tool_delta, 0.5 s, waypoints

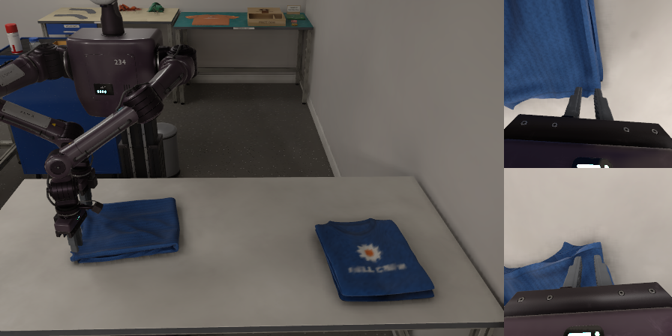R -569 899 1294, -1 100 0, 9 0 100, 20. L -531 899 1074, -1 100 0, -9 0 -100, 20. Base. Camera 1753, 1 50 87, 100 -1 0

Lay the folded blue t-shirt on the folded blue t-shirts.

R491501499500498545515 L509496499501502547514
